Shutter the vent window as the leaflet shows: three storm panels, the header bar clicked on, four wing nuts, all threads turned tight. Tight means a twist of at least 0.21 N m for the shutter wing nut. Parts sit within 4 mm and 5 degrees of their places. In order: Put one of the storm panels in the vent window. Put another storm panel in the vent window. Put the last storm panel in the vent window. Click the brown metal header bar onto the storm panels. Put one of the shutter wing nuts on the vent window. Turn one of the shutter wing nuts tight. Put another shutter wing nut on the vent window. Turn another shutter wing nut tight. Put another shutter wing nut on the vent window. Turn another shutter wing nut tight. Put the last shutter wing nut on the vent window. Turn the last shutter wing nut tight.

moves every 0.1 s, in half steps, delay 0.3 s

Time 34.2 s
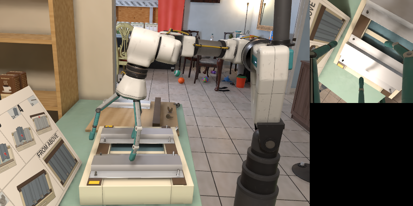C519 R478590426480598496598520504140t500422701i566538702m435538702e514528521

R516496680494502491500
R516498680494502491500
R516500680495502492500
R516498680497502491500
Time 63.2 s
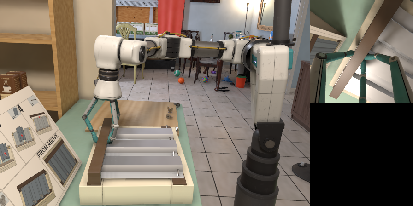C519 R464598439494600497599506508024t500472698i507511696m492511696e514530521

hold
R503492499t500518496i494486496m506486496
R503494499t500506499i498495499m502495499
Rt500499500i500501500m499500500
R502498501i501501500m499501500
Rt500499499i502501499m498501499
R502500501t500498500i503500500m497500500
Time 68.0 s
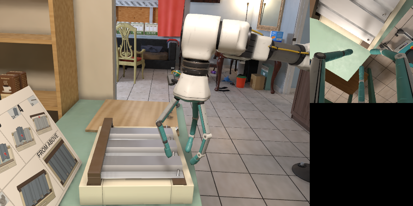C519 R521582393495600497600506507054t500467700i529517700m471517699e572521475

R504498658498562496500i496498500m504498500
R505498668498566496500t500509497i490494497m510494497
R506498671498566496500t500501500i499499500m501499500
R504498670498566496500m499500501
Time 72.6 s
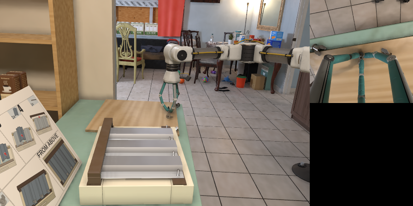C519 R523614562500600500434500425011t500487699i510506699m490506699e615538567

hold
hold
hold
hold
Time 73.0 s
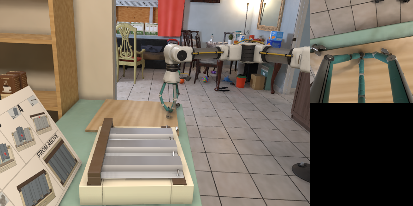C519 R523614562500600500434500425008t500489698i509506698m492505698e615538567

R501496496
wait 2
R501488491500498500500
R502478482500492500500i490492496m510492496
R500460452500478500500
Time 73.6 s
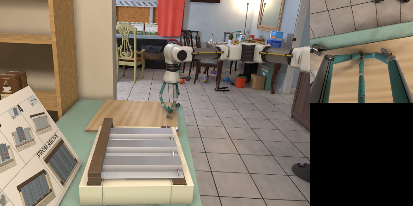C519 R523614562500600500434500425008t500489698i509506698m492505698e615538567

R500444419500464500500e493476493
R500432383500446500500e484472487
R500424357500436500500e474468481
R502422344500428500500e463470473
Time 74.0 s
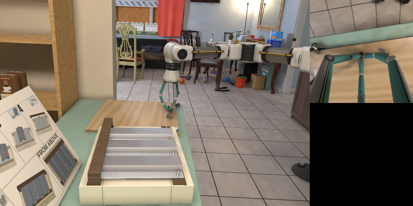C519 R523611558501600500438500421008t500489699i509506698m492505698e614537566

R501422338500424500500i490491495m510493496e457470467
R501422334500422500500e450470460
R501422334500422500500e445468452
R502424332498422499500
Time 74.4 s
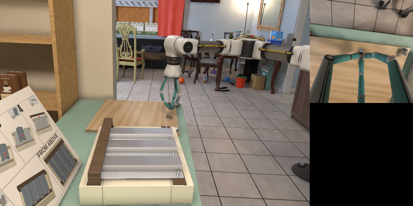C519 R522600538500600500467500406008t500489699i509506698m492505698e610532563

R501428334498422499500
R502440332498422499500
R500454328500424500500e432478425
R502472325500424500500e430484416
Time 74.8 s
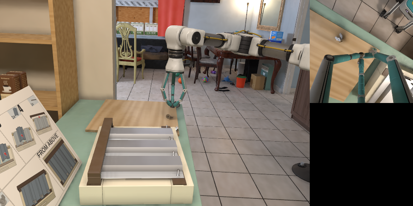C519 R522589513500600500508500400008t500489699i509506698m492504698e601526555

R501484322500424500500e430488409
R500492321500424500500e431496400
R501498319500424500500e435502395
R501502319500424500500e435502384
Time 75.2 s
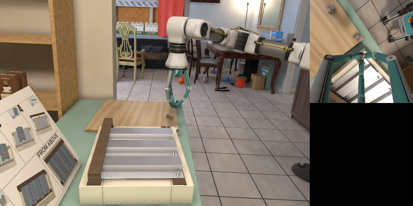C519 R522583487500600500546500411008t500489699i509506698m492504698e590523543

R501506319500424500500i490490495e439504377
R500508321497424501500e446504374
R503508320497424501500
R503508320499424502500
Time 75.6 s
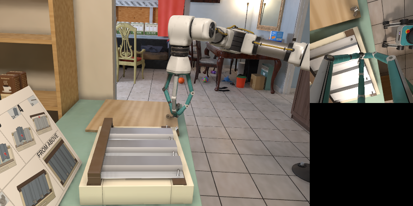C519 R521583460500600501577500437008t500489699i509506698m492504698e580523526

R503508320499424502500
R501508322499424502500
R500508331499428502500e484504349
R502506358499440502500e493500369
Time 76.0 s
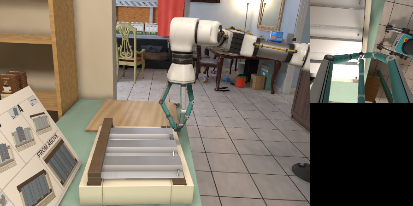C519 R521584433500600500596500472008t500488699i510505698m492504698e573524504

R502504391499454502500
R502502435499472502500
hold
hold
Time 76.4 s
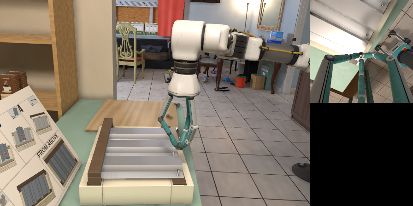C519 R521585409501600500600499508008t500488699i510505698m492504698e571524483

hold
hold
hold
R503498499
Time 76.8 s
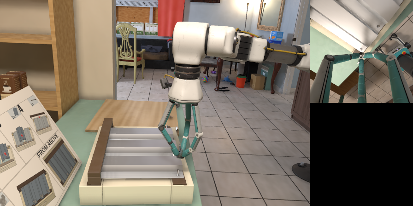C519 R521586403500600500599500517008t500488699i510505698m492504698e571524480

hold
hold
R503500499
Rm508493496
hold
R503498499
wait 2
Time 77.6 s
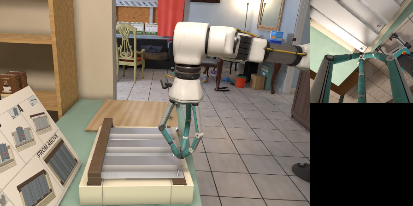C519 R521586403500600500599500517008t500488699i509505698m492504698e571524480

R502512501501502503500
R502526504502504504500
R501544506501508506500
R501550506501508506500
R501548503
R502542501501504503500
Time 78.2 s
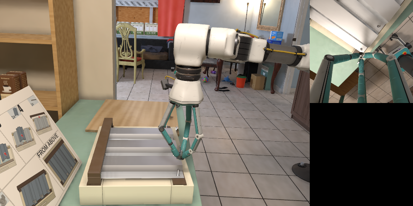C519 R521588403499600500599501516008t500488699i509505698m492504698e571526481

R500534500
R503530499
R503526499
R503522499
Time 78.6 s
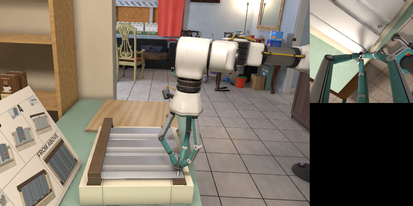C519 R521596404497600500599503512008t500488699i509505698m492504698e571530482

hold
hold
Rm507494497
hold
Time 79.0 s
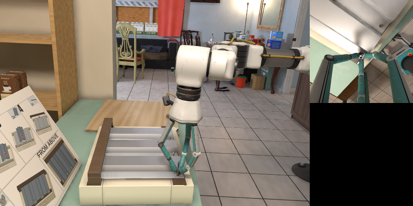C519 R521600404497600500599503512008t500488699i509505698m492504698e571532483

hold
R501496498t500505498i495495498m504497499
R501488498t500501500i500500501m501500500
R501476498t500499500i501500500m499500500e501482498
R504466498t500499500i501501500m499501500
R510462499500500507500t500498499i502500499m498501499
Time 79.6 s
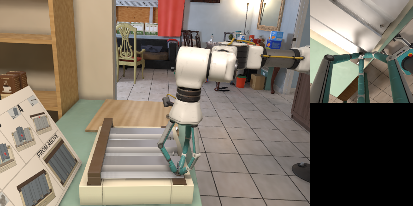C519 R521600404496600500599503512009t500487699i510505698m492504698e571532483

R521470501497498515500t500497500i503501500m497501500
R533484505495496526500t500491500i508505500m491505500
R543494507494496532500t500487501i512508501m486508501
R552500508492494538500t500484501i515509501m484510501
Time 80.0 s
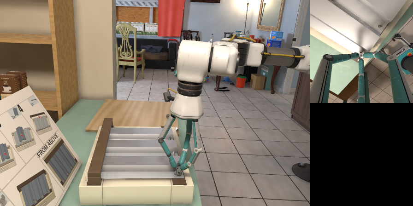C519 R521595404494600500599506512014t500485699i512506698m490506698e571528484

R557504508493494541500
R557508508493494541500
R552512508493496536500m498501500
R541518503494496527500i501501500m499501500
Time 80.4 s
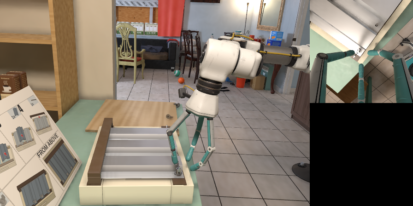C519 R526594405476597497596525514050t500468700i527515699m473515699e571528496

R528524501496498517500
R514526500499498509500
R508524498
R504518498
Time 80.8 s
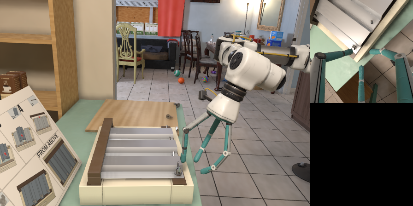C519 R532597406460591493590541515054t500467700i529517699m471517699e572530502

hold
hold
hold
hold
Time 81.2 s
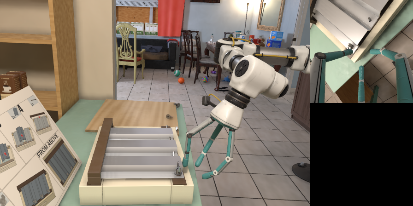C519 R533600406458591493589542515054t500467700i529517699m471517699e572532503

hold
hold
hold
R501498496
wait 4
R504498491
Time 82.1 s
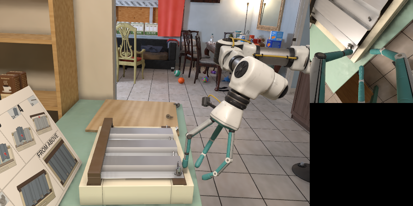C519 R532600406458591493589542516054t500467700i529517699m471517699e572532502

R504498483
R498498475
R487500472
R476500477
R469500485
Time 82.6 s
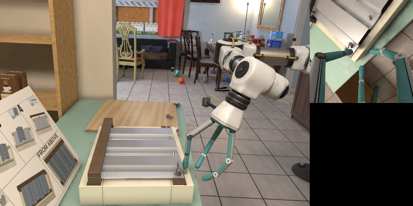C519 R533600404458591493589542516054t500467700i529517699m471517699e572532501

R466498497
R465498510t500498500
R471500522t500496500
R479500532t500495500
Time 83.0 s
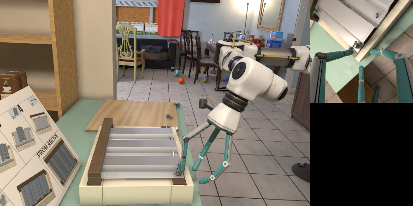C519 R529600402459591493589542516052t500469699i529517699m471517699e571532498

R495498537t500495500
R505498539t500495501
R520498535t500497501
R531498525
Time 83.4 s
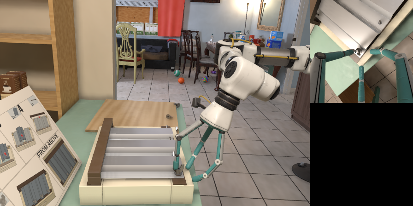C519 R525600405459591492589542516055t500466699i529517699m471517699e572532501

R538498511t500503500
R540498497t500505499
R536500481t500506499
R530498469t500507499
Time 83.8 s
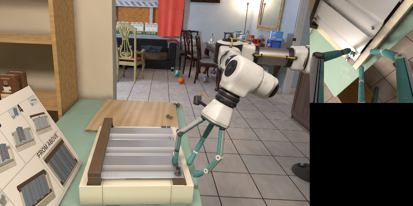C519 R528600410458591492589542516059t500460700i529517699m471517699e573532506

R516498460t500507499
R504498457t500506499
R488498459
R479498467t500501500
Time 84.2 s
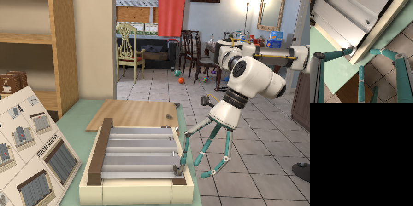C519 R533600407458591493589542515054t500467699i529517699m471517699e572533503

R468500479t500498500
R462500492t500496501
R464500508t500494501e502496508
R469500523t500493501
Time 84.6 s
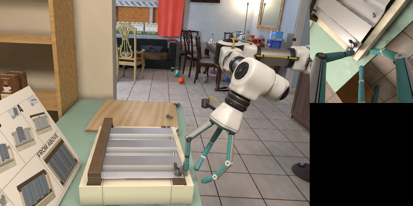C519 R530600402459591493589542516051t500472698i529517699m471517699e571533498

R479500532t500493501
R489498538t500493501
R504498538
R516498537t500496501
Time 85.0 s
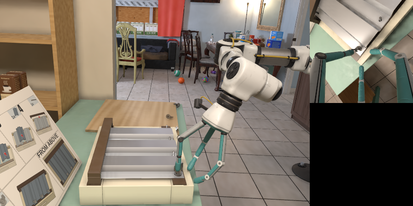C519 R526600404459591492589542516053t500468699i529517699m471517699e572532499

R527500527
R538500515t500502500
R539500499t500505499
R539498485t500507499
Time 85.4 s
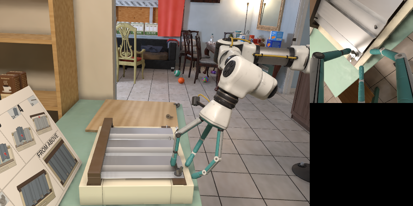C519 R527600409458591492589542516059t500460701i529517699m471517699e573532505

R530498472t500508499
R522498462t500508499
R506498458t500506499
R493498460
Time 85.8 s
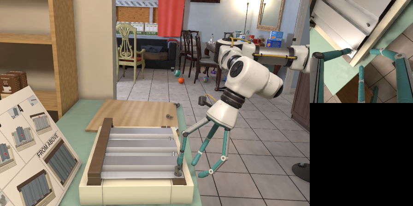C519 R532601409458591493589542515057t500463700i529517699m471517699e573532505

R480498465
R470498476
R463500490t500497501
R462500504t500495501
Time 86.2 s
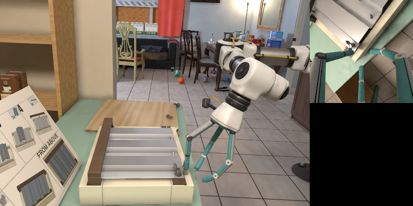C519 R532600403458591493589542515051t500471699i529517699m471517699e572532499

R468500520t500494501
R476500530t500493501
R489500536t500493501
R501498539t500493501
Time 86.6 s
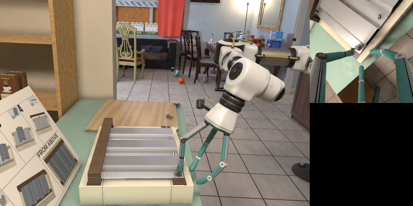C519 R527601402459591493589542516052t500471699i529517699m471517699e571532498

R514498538
R525498531
R537498517t500502500
R539498502t500504499
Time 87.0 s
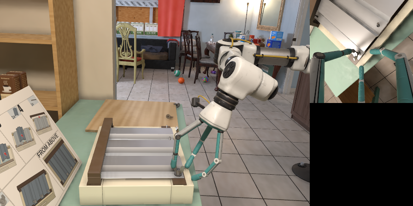C519 R525601408458591492589542516058t500461700i529517699m471517699e572532503

R539498487t500506499
R534498474t500507499
R523498465t500508499
R510498459t500507499
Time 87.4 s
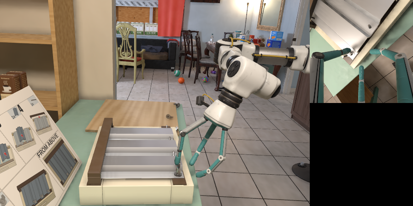C519 R530601410458591493589542515058t500460700i529517699m471517699e573532506

R494500458
R482500462
R473500473
R464498486t500497501
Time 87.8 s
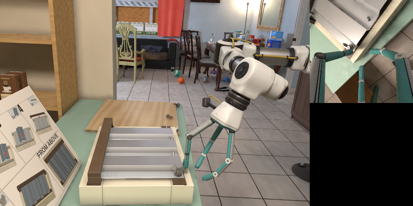C519 R532601405458591493589542515053t500469699i529517699m471517699e572532501

R463498502t500495501
R466500516t500494501
R474500529t500493501
R484498535t500493501
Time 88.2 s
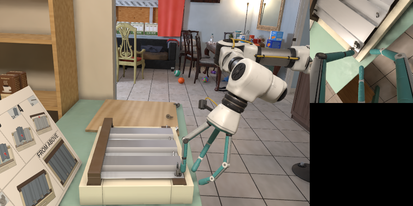C519 R528601402459591493589542516051t500471699i529517699m471517699e571533498

R499498538t500494501
R511498538t500495501
R525498531
R535498520t500501500
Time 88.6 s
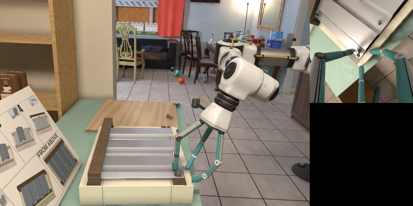C519 R525601406459591492589542516056t500464700i529517699m471517699e572533501

R539500506t500503500
R539500492t500505499
R534500477t500507499
R526498467t500508499
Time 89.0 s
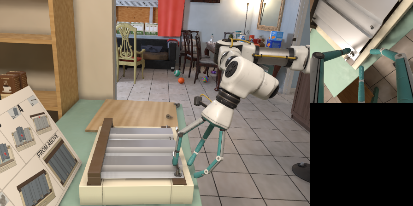C519 R529601410458591493589542516059t500460701i529517699m471517699e573533506

R513498458t500508499
R500498457t500506499
R486498462
R478498471
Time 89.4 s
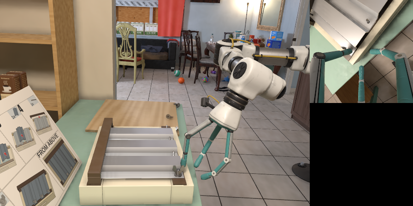C519 R533601407458591493589542515054t500467700i529517699m471517699e572533503

R472498484t500497500
R471500493t500495501
R473500501t500493501
R477500506t500492501
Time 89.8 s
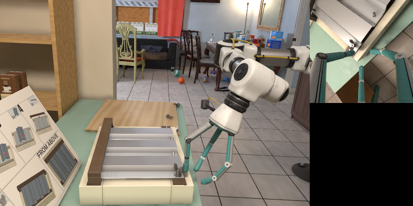C519 R530601402459591493589542516050t500473698i529517699m471517699e571533498

R479498510t500491501
R482498512t500491502
Rt500490502
R489498510t500489502
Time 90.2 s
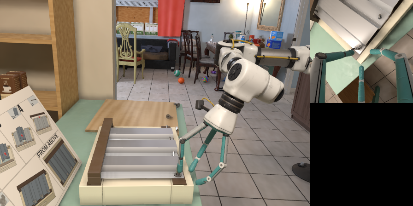C519 R527601402459591492589542516051t500471698i529517699m471517699e571533498

Rt500488502
Rt500486502
Rt500485502
Rt500485502
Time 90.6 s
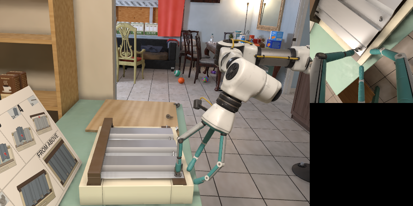C519 R526601403459591492589542517051t500471699i529517699m471517699e572533499

R491498506500506500500t500484502
R490498508500518500500t500483502
R488498507500532500500t500483502
R487498508502544501500t500482502e496494466
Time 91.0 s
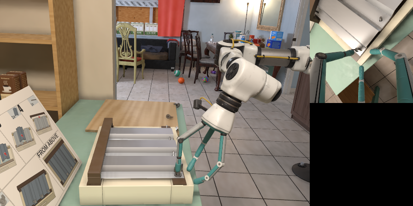C519 R526601403459591492589542517052t500470699i529517699m471517699e572533499

R486498510502548501500
R487498513502540501500t500482502
Rt500482502
hold
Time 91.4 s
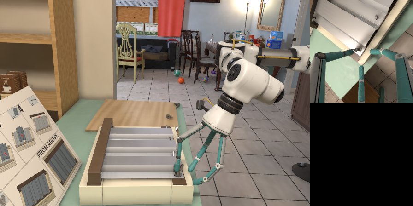C519 R526601402458591499591542502053t500468699i529517699m471517699e571533494

R487496523499510502500t500481502
R489496524
Rt500480502
hold
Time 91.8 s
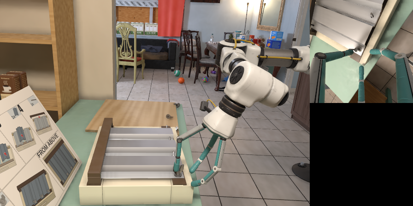C519 R526601401458591503591542495053t500468699i529517699m471517699e571532491

hold
R491496518
R494496513t500480501
R501492503
R506484494
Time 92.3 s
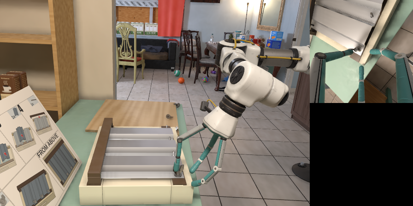C519 R526601401458591502591542495054t500467700i529517699m471517699e571532492

R509466497
R513454509t500496500i498499500m502499500
R513452542t500509499
R509460578t500510499
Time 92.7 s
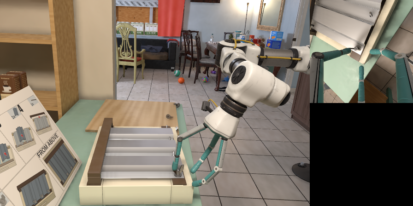C519 R527600401458591503590542493064t500452701i529517699m471517699e571532490

R501474620t500511499
R495486647499504497500t500504499i494497499m505497499
R492492662494514491500t500515497i480489495m519488495
R491494668488526485500t500503500i501500500m499500500
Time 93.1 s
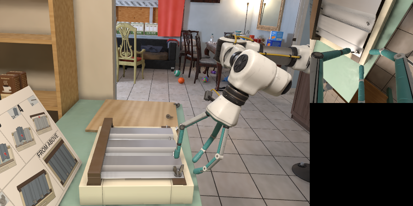C519 R528594410457590503590543492055t500461699i528516699m473516699e572529498

R490496670483542479500t500508499i496497499m504497499e554510645
R487496670480556472500t500497502i512507503m488507503
R487496670479566467500t500498501
R485496669480570465500
